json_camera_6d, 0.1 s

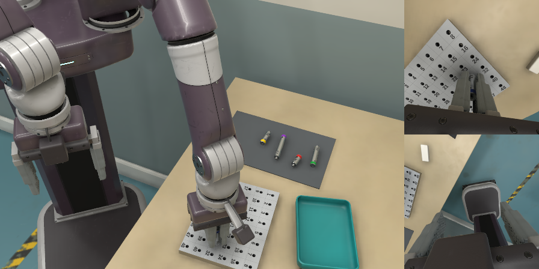R -216 68 672, 1 72 70, -96 21 -20, 94. L 27 194 786, 1 72 70, -96 19 -18, 12. Camera 722, -1 -72 -70
{"right": {"position": [-0.216, 0.068, 0.672], "rotation": [0.290, 0.665, -0.688, -0.957, 0.207, -0.203], "gripper": 0.094}, "left": {"position": [0.027, 0.194, 0.786], "rotation": [0.268, 0.670, -0.692, -0.963, 0.194, -0.184], "gripper": 0.012}}

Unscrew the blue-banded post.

{"right": {"position": [-0.217, 0.067, 0.672], "rotation": [0.290, 0.664, -0.689, -0.957, 0.208, -0.202], "gripper": 0.094}, "left": {"position": [0.026, 0.193, 0.786], "rotation": [0.259, 0.673, -0.693, -0.966, 0.188, -0.179], "gripper": 0.027}}
